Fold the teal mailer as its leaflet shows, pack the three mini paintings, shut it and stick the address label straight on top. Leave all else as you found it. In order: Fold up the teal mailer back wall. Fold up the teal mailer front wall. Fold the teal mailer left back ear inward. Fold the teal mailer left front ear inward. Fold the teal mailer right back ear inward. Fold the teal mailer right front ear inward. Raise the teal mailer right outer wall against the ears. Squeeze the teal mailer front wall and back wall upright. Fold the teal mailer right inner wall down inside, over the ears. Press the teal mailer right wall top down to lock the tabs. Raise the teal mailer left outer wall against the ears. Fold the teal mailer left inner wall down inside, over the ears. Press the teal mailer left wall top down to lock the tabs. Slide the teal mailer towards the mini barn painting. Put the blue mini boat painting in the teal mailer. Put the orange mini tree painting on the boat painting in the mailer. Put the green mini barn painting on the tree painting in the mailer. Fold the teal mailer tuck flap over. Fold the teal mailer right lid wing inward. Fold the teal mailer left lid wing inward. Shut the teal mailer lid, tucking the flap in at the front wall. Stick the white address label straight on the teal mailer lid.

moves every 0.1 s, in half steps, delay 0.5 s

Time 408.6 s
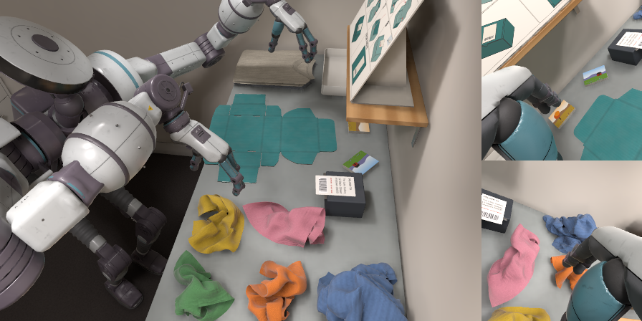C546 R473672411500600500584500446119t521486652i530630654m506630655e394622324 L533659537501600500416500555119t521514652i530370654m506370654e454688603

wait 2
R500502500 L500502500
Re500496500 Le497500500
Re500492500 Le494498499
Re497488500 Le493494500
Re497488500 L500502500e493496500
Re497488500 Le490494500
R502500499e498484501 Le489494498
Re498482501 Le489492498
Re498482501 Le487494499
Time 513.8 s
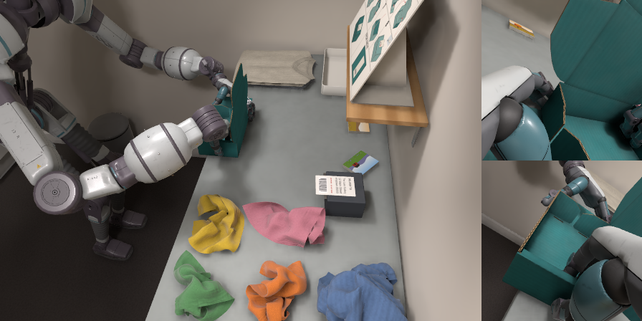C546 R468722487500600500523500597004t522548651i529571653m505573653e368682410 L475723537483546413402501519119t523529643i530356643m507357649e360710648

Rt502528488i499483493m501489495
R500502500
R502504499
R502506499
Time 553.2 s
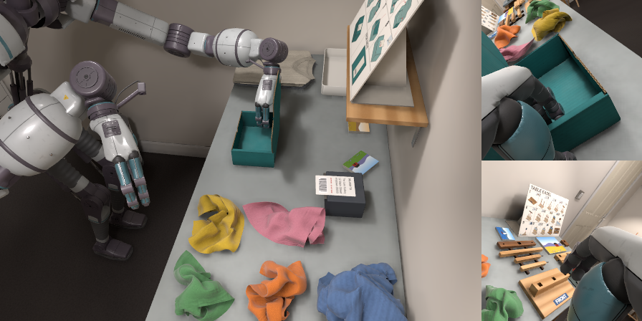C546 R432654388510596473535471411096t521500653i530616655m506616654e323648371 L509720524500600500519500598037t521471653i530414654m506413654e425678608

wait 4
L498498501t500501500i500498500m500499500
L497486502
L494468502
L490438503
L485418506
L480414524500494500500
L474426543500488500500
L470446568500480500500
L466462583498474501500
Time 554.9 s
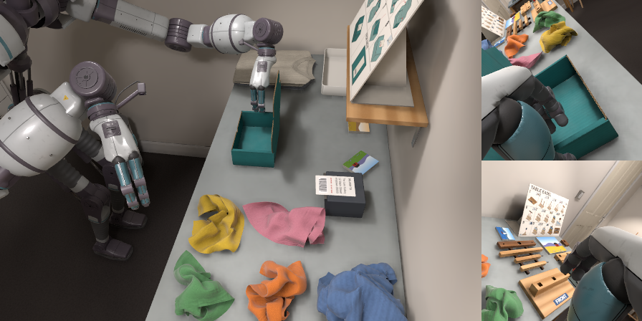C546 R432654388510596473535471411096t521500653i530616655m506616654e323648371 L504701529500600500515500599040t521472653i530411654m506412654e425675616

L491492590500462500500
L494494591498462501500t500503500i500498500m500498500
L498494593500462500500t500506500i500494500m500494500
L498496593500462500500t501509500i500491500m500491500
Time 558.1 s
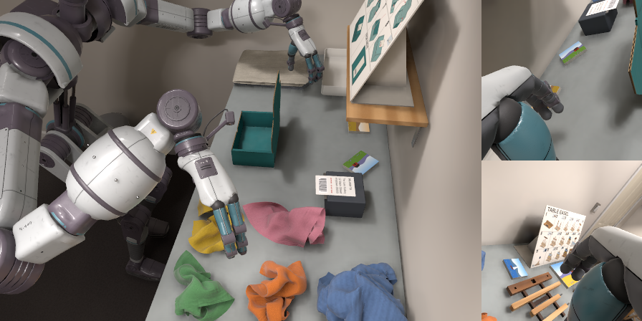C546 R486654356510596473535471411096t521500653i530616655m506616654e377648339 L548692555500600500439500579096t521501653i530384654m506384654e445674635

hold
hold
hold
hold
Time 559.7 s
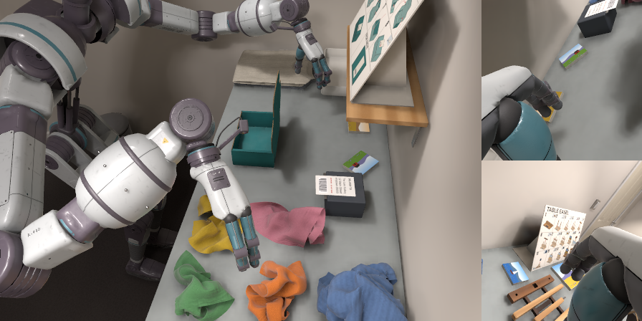C546 R491657349511596475529473408095t521500653i530615655m506615654e380650338 L555695551504600501445501584113t521509653i530375654m506376654e451675630

R553562420508524487500e538530522 L565538446504536482500
R553560420508524487500 L570532440504536482500
R550562419509524489500 L572532439504534482500
R550564422509524489500 L570532437504532485500
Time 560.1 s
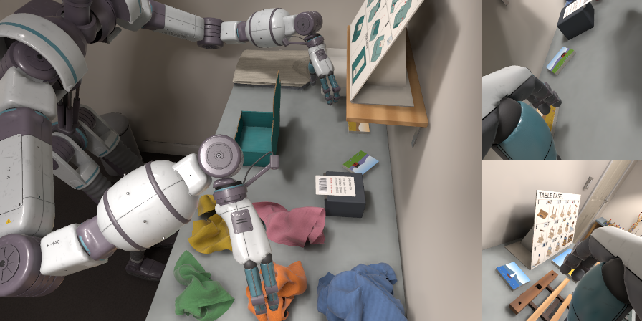C546 R502669334513597480512478403095t521500653i530615655m506615654e385656341 L567706543516599502468504595119t521512652i530371654m506371654e458679619

R550564422508524487500 L564528442502526486500
R549566425506522488500 L551520454502520489500
R548568426505520489500e560506528 L533514471501512492500
R547570432504516492500 L516504488502506496500
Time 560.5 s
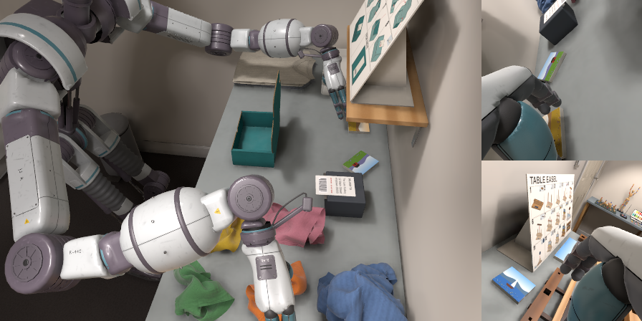C546 R512681319517597484495485401095t521500653i530615655m506615654e393661345 L581714532527596499493503600119t521512652i530371654m506371654e468679605

R543572437503512493500 L503502498
R539576448501508494500
R531574458
R523560471
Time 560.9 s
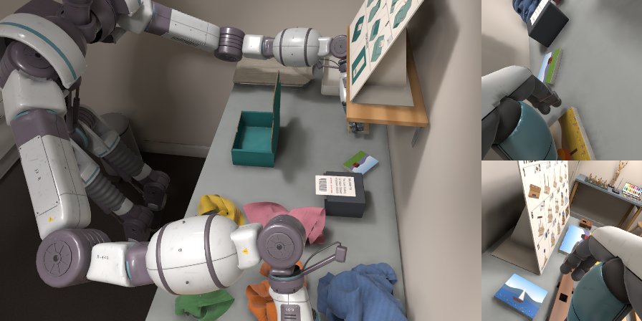C546 R523694303522597488478493403095t521500653i530615655m506615654e404666352 L594720520535593495512501599119t521512652i530371654m506371654e479676589

R514540482
R507518493
hold
hold
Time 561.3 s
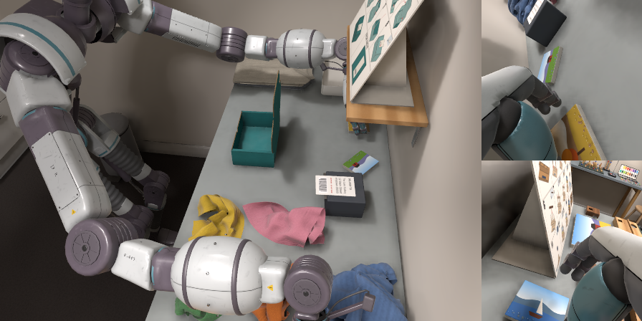C546 R531709291524596489469497405095t521500653i530615655m506615654e416666358 L596720519537593495515500599119t521512652i530371654m506371654e480675586

hold
hold
hold
hold
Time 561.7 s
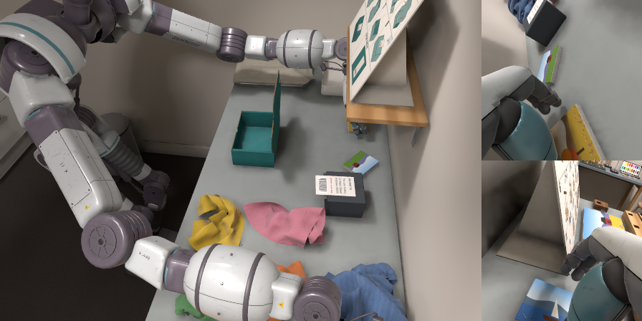C546 R535718287525596489469497405095t521500653i530615655m506615654e422666362 L596720519537593495515500599119t521512652i530371654m506371654e480675586

hold
hold
hold
hold
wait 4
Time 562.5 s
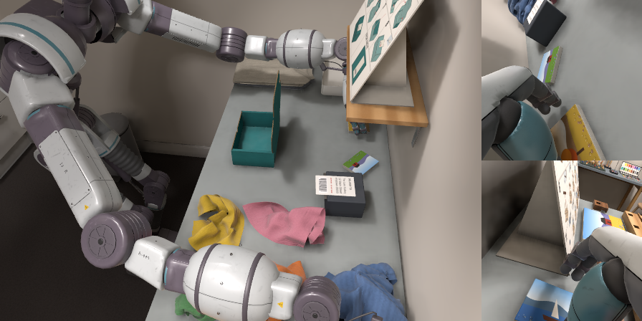C546 R535718287525596488469497405095t521500653i530615655m506615654e422666362 L596720519537593495514500599119t521512652i530371654m506371654e480675586

R500502500
R500506500
R498510501
R498512501
R498512501
R498512501
R500514503
R500514503
R500512503
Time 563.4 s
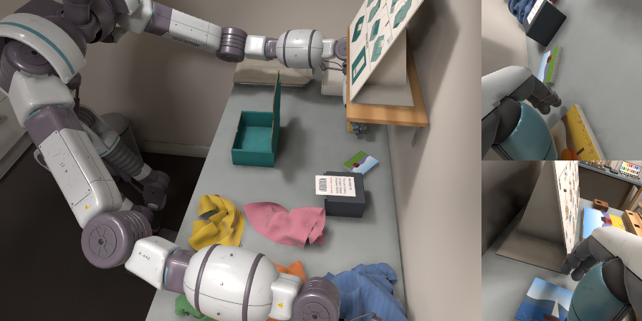C546 R535719287525596488469497405095t521500653i530615655m506615654e422666362 L596720519537593495514500599119t521512652i530371654m506371654e480675586

R498512501
R500512500
R500514500
R500512500
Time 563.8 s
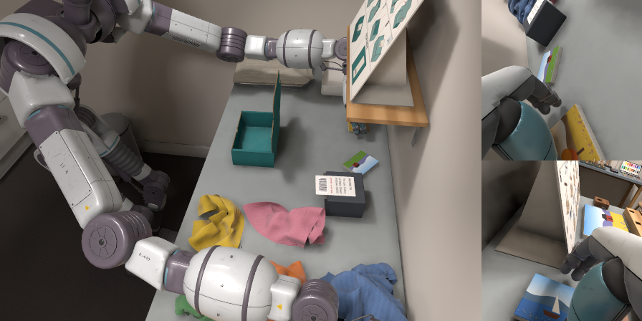C546 R534722287525596488469497405095t521500653i530615655m506615654e421667363 L596720519537593495514500599119t521512652i530371654m506371654e480675586

R500512500
R500512500
R500500500
hold
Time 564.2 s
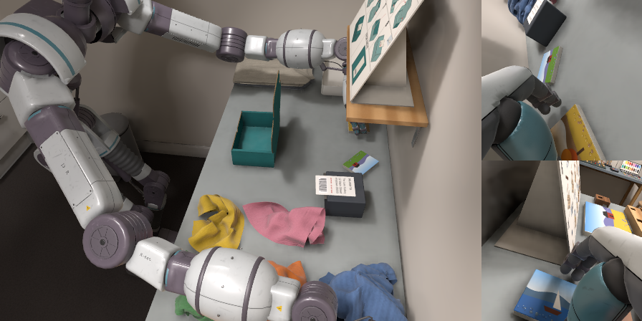C546 R534724287525596488469497405095t521500653i530615655m506615654e422668363 L596720519537593495514500599119t521512652i530371654m506371654e480675586

hold
hold
hold
hold
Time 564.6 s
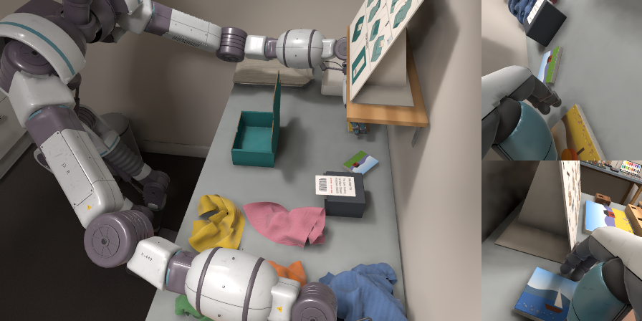C546 R534726287525596488469496405095t521500653i530615655m506615654e422669364 L596720519537593495514500599119t521512652i530371654m506371654e480675586

Rt500502500i500498500m500498500
Rt500505500i500495500m500494500
Rt500509500i500492500m500491500
Rt500511500i500490500m500489500
Rt500511500i500489500m500489500
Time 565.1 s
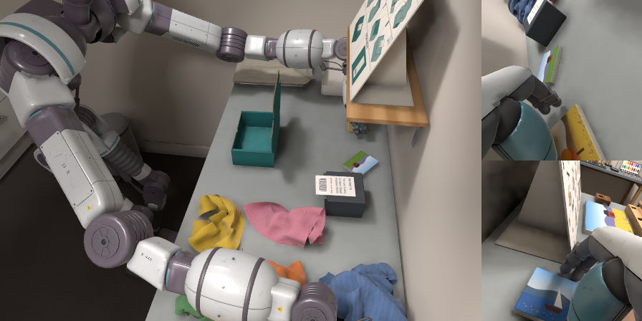C546 R534725287525596488469496405094t521500653i530615655m506615654e422669364 L596720519537593495514500599119t521512652i530371654m506371654e480675586

Rt500501500i500499500m500499500
Rt500504500i500498500m500499500
Rt501509500i500497500m500499500
Rt501511500i500494500m500497500
Ri500494500m500496500
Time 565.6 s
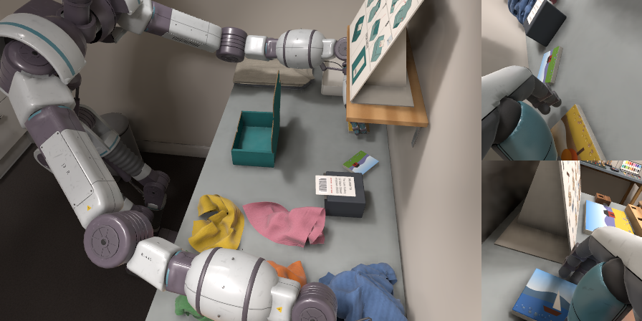C546 R534725287525596488469496405075t521510653i530605655m506605654e422669364 L596720519537593495514500599119t521512652i530371654m506371654e480675586

R500500500t500511499i500492499m500493499
R500496500
R500492500t500511499
R500484500t500511499
R500480500
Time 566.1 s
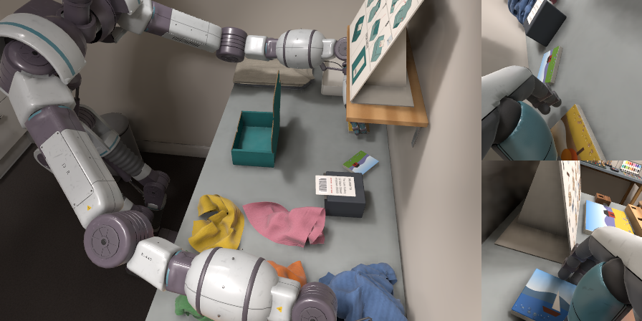C546 R534725287525596488469496405070t522514653i530603655m506604654e422669364 L596720519537593495514500599119t521512652i530371654m506371654e480675586

R500476500t500513499i500497500m500490499
R500478500
R500484500
hold
R500498500
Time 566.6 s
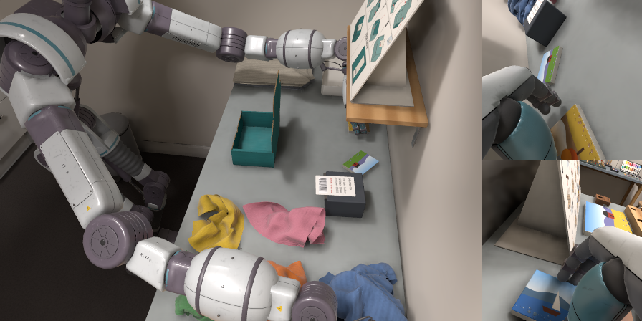C546 R534724287525596488469496405066t522514653i530597654m506604655e421668363 L596720519537593495514500599119t521512652i530371654m506371654e480675586

hold
hold
Rt498512499
hold
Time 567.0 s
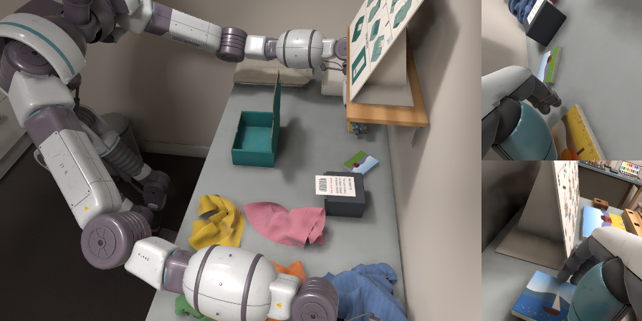C546 R534720287525596488469496405065t522515653i530597654m505604655e421667362 L596720519537593495514500599119t521512652i530371654m506371654e480675586

hold
hold
hold
hold
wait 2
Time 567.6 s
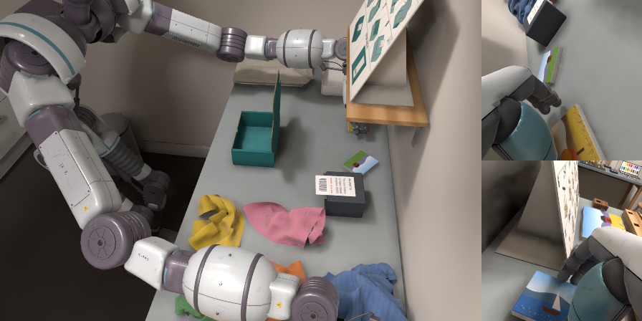C546 R534719287525596488469497405065t521515653i530597654m505604655e421667362 L596720519537593495514500599119t521512652i530371654m506371654e480675586

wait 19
Rm501489498
hold
hold
R500486503
R497470507
R492442516
R483422527500498500500
R472408543500496500500e452492468
R462412557501492502500e440494464
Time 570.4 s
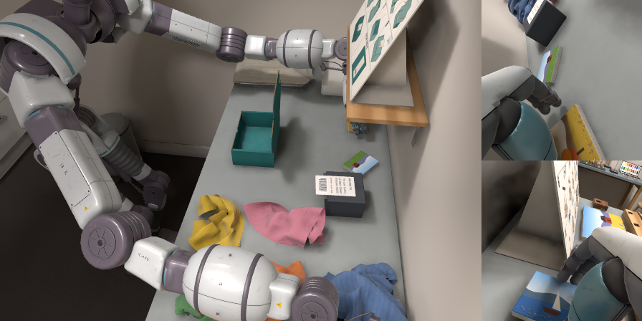C546 R534719287525596488469497405065t521515653i530597654m506604655e421667362 L596720519537593495514500599119t521512652i530371654m506371654e480675586

R453418568501484502500
R446428576501476502500
R441440582501472502500
R438456589503470500500
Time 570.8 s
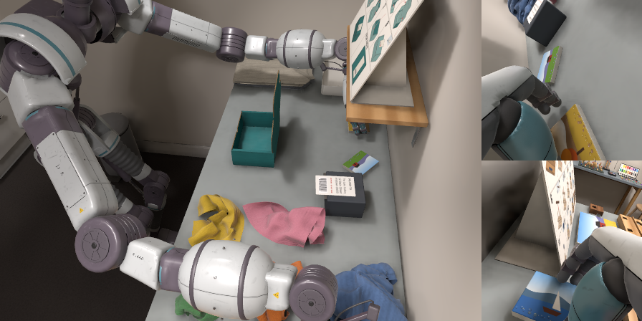C546 R533710290525596488469496405065t521515653i530597654m506604655e418667360 L596720519537593495514500599119t521512652i530371654m506371654e480675586

R436472593504466502500e402492467
R434482597504466502500e401486468
R435488598501466502500e406482472
R439494603501466502500e415482478
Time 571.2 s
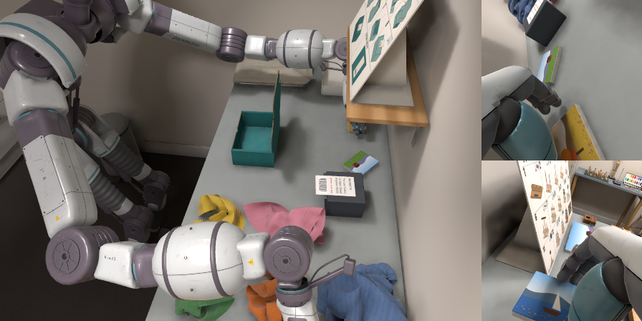C546 R524693303527596490478495403065t521515653i530596654m506604655e404667352 L596721519536593495515500599119t521512652i530371654m506371654e480675586

R448496606503466500500e428482483
R457498612504466502500e445484488
R465502616504466502500e458490493
R471504617501466502500e467492495
